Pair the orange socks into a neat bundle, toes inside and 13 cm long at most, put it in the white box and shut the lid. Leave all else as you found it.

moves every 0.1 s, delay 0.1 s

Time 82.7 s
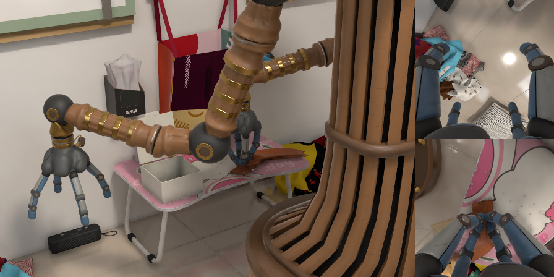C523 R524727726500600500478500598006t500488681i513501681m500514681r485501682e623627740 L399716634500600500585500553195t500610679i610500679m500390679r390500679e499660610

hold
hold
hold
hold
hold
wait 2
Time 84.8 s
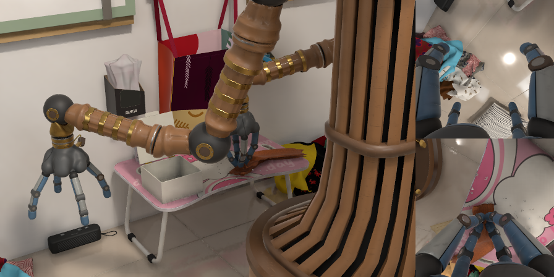C523 R523727724500600500477500597005t500489681i513500681m500514681r485501682e621627740 L399716634500600500585500553195t500610679i610500679m500390679r390500679e499660610

Rt500514493
hold
hold
hold
hold
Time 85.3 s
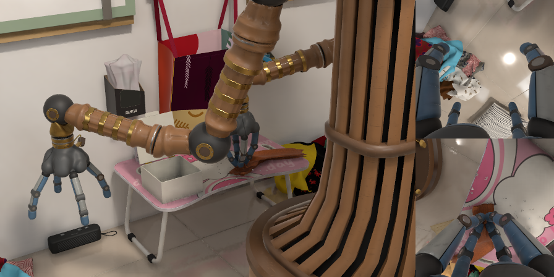C523 R523727724500600500477500597005t500489681i513501681m500514681r485501682e621627740 L399716634500600500585500553195t500610679i610500679m500390679r390500679e499660610

hold
hold
hold
hold
hold
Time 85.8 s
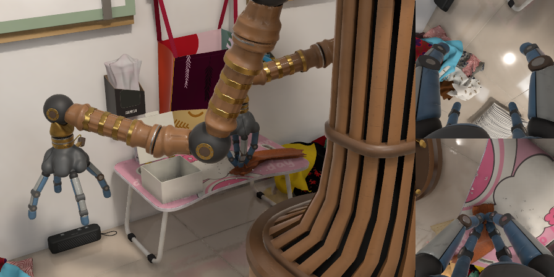C523 R523727724500600500477500597005t500489681i513501681m500514681r485501682e621627740 L399716634500600500585500553195t500610679i610500679m500390679r390500679e499660610

hold
hold
hold
hold
hold
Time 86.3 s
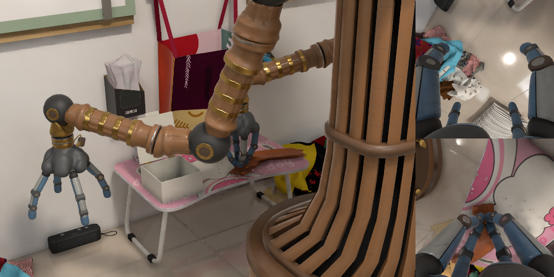C523 R523727724500600500477500597005t500489681i513501681m500514681r485501682e621627740 L400716634500600500585500553195t500610679i610500679m500390679r390500679e499660610

hold
hold
hold
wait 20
R500500499i482499490m500483490
Rt500505495i490499493m500491493r511499492
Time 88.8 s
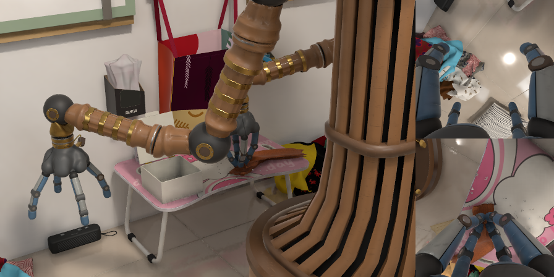C523 R522727724500600500477500597005t500489681i513501681m500514681r485501682e621627740 L400716634500600500585500553195t500610679i610500679m500390679r390500679e499660610

R500500498t500491498i505499497m500505497r497499496
Rt500485498i516499498m500515498r487499497
R500500499t500482500i517500499m500517500r485499499
R500500499t500499500i502500501m500502501r498499501
R498494497t500500499i500500501m500500501r500500501e497496502
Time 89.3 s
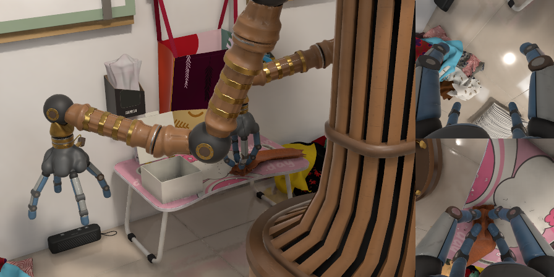C523 R522728724500600500477500597034t500473679i527500679m500527679r473500679e621628739 L400716634500600500585500553195t500610679i610500679m500390679r390500679e499660610

R498486496t500497500i503500500m500503500r497500500e498493505
R500479499499501501500t500488500i511500500m500511500r489500500e503493506
R505475502499502501500t500484501i516500500m500516500r484500500e510494507
R513471510498504503500t500483500i518500500m500518500r482500500e523493508
R521471516497507505500t500483500i518500500m500518500r482500500e537494508
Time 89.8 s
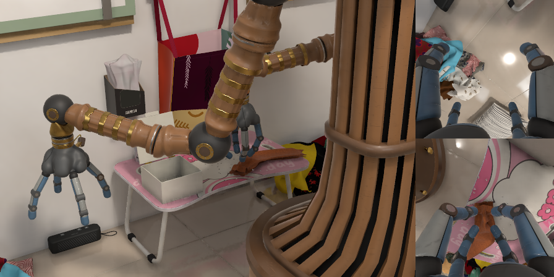C523 R524716725498600499481501598060t500459679i539500679m500539679r461500679e626624743 L399716634500600500585500553195t500610679i610500679m500390679r390500679e500660610

R532476521495508506500m500513500e550497504
R540482522494508506500e559500498
R543486524494509507500e562500493
R544490524494508507500e561499489
R545492525493507507500e559498485
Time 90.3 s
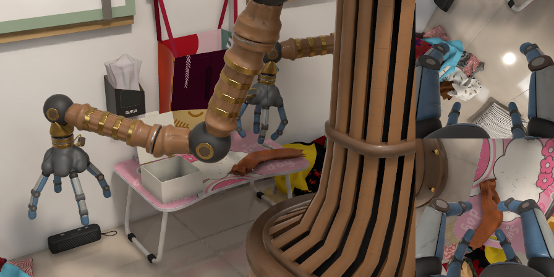C523 R544707737484598491495509600084t500448679i552500679m500552679r449500679e658623742 L400716634500600500585500553195t500610679i610500679m500390679r390500679e499660610

R546493526493507508500e557498481
R546495526492507509500e554499477
R545498525490507510500e549500474
R542503524489507511500
R538509523489506512500
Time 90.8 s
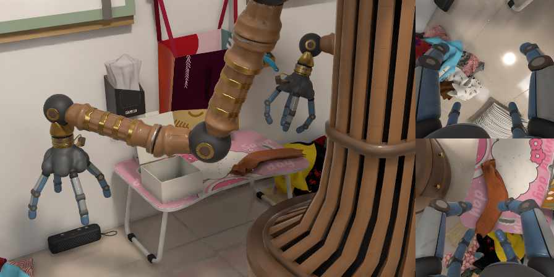C523 R567705751465591478506526596084t500448679i552500679m500552679r448500679e688623729 L400716634500600500585500553195t500610679i610500679m500390679r390500679e499660610

R534516520489505513500
R531522517489504513500
R527527516490503513500
R524530514490503513500
R522533512489503513500
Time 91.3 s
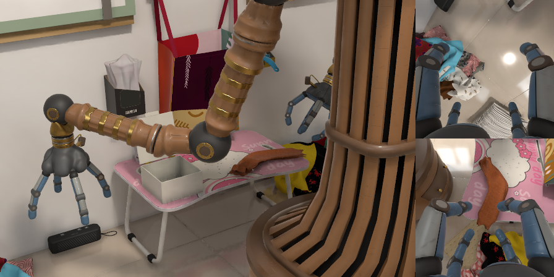C523 R582717761442573464503547588084t500448679i552500679m500552679r448500679e692633715 L400716634500600500585500553195t500610679i610500679m500390679r390500679e499660610

R519533511490502512500e476517499
R513527507493501509500e477511504
R508519504496501506500e482507506
R504510502498500503500e489504504
Re495501502
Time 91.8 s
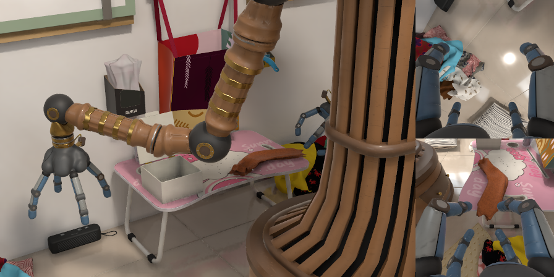C523 R588729765430557456496558581084t500448679i552500679m500552679r448500679e682639715 L400716634500600500585500552195t500610679i610500679m500390679r390500679e499660610

hold
hold
R500509500
R498517500
R495519499
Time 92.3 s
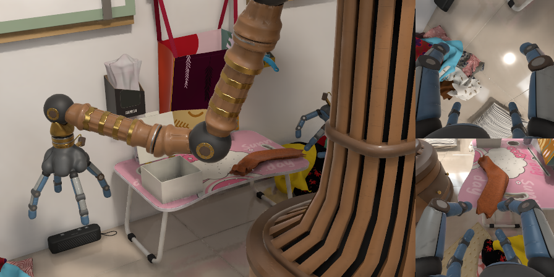C523 R588733765431557456496558581084t500448679i552500679m500552679r448500679e678640716 L400716634500600500585500553195t500610679i610500679m500390679r390500679e499660610

R492517497
R486511492501501499500
R481504489t500504500i496500500m500497500r503500500e499504496
R481499488502500498500t500506500i494500500m500495500r505500500e503502496
R483498489503500496500m500495500r505500500e503501496
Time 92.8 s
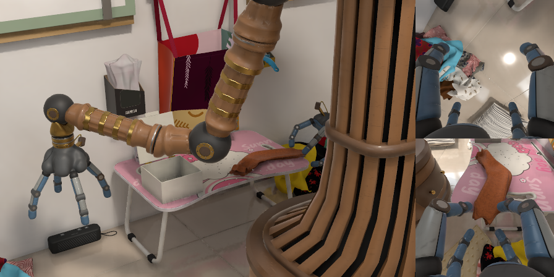C523 R581739761431558457497558582081t500450679i550500679m500551679r450500679e675642716 L400716634500600500585500553195t500610679i610500679m500390679r390500679e499660610

R485497491503500496500t500503499i496500499m500497499r503500499e504500496
R488496492503500496500t500506498i492500497m500492498r508500498
R493496495502500496500t500504500i496500500m500496500r505500500
R498497498502500497500t500503501i497500501m500497501
R500498500502500497500t500503501i498500501m500498501r503500501
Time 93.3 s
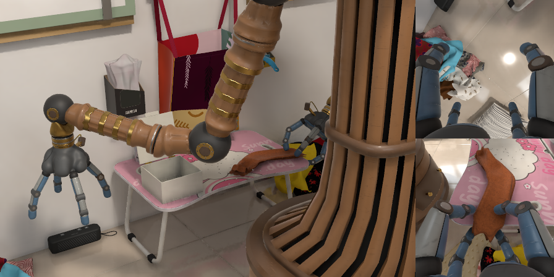C523 R575737757436566460502553585065t500458679i542500679m500543678r458500678e678642714 L400716634500600500585500553195t500610679i610500679m500390679r390500679e499660610

R501499500502500497500t500505500i496500500m500496500r504500500
R501499500502500497500t500505500i495500500m500495500r505500500
R501500500502500497500t500505500i495500500m500493500r505500500
R501499501501500498500t500505500i495500500m500496500r504500500
R502498501t500505500i495500500m500494500r505500500
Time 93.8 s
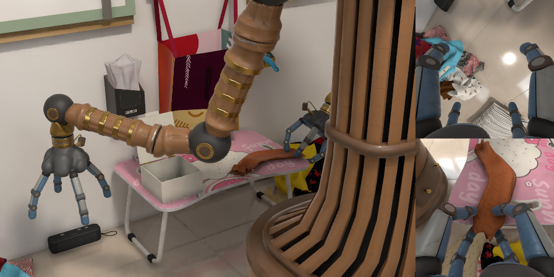C523 R576738758440570462504550586052t500465679i536500679m500537679r464500679e680641715 L400716634500600500585500553195t500610679i610500679m500390679r390500679e499660610

R502497501t500505500i495500500m500495500r505500500
R502497500t500505500i495500500m500493500r507500500
R502497500t500505500i495500500r505500500
R502497501t500505500i493500500m500493500r507500500
R502497501t500505500
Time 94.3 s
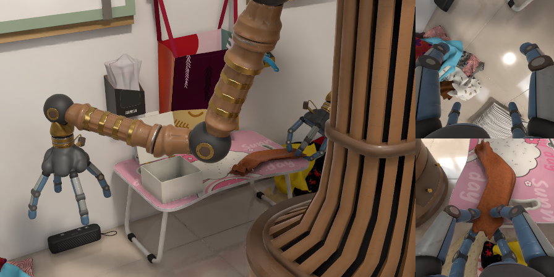C523 R577736758440570462505550586035t500474679i528500679m500528679r472500679e681640715 L400716634500600500585500553195t500610679i610500679m500390679r390500679e499660610

R502497501t500505500i493500500m500493500r507500500
R502496501t500505500i494500500
R501496501t500505500i494500500m500495500r506500500
R501496500t500505500i494500500m500494500r506500500
R502496500t500505500i494500500m500494500r506500500
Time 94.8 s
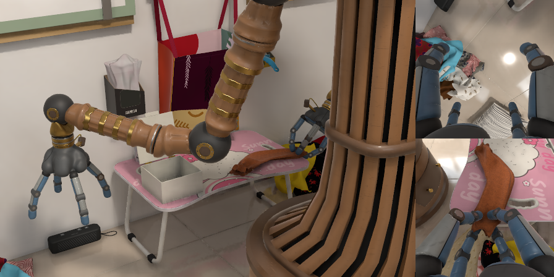C523 R577735759440570462505550586019t500481679i520500680m500520679r480500679e682639715 L400716634500600500585500553195t500610679i610500679m500390679r390500679e499660610

R502497501t500506499i493500499m500494499r501500499
R502498501499500501500t500506499i493500499m500494499
R502498501499500502500t500505500i493500499m500494500
R502498501499500502500t500505500i493500499
R503498501t500505500i492501499m501493499
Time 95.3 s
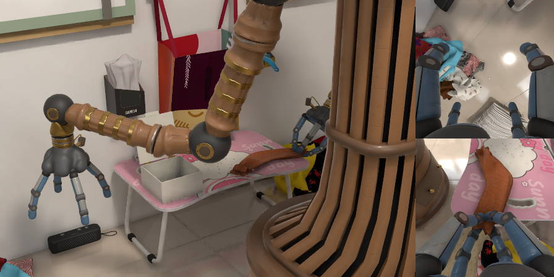C523 R578734760438569461504551586006t500488680i513499681m498514680r481501679e682640715 L400716634500600500585500553195t500610679i610500679m500390679r390500679e499660610

R504497501500500501500t500506499i490501500m502492499
R507495503499500501500t500507499i489502499m502490500
R510493505499500501500t500508500i495502496m503496497e504495504
R513490507t500509498i489502495m503488495r504499498
R514488507t500510493i481502491m503480492r511499496
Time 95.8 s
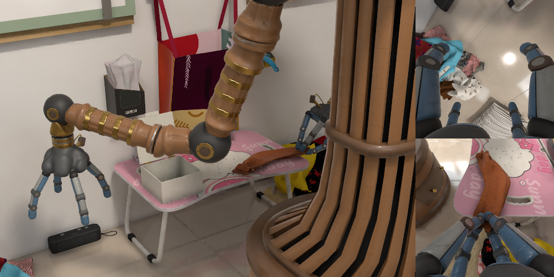C523 R583731762437567461503552585002t500492683i513500684m498514683r480501679e684638715 L400716634500600500585500553195t500610679i610500679m500390679r390500679e499660610

R513488506501500498500t500513490i474500488m502473489r516499492
R510490504502500496500t500515490i472501486m503472487r517499492
R506494502502500497500
Rm504475487
hold
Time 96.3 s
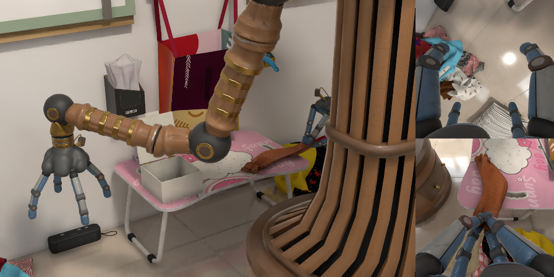C523 R587727764440571463505550586001t500490682i511497684m496510684r483501679e689635715 L400716634500600500585500553195t500610679i610500679m500390679r390500679e499660610

hold
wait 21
R499495499502500497500
R497491498504500494500
R494487497506500490500
R491484496507500488500e510480515
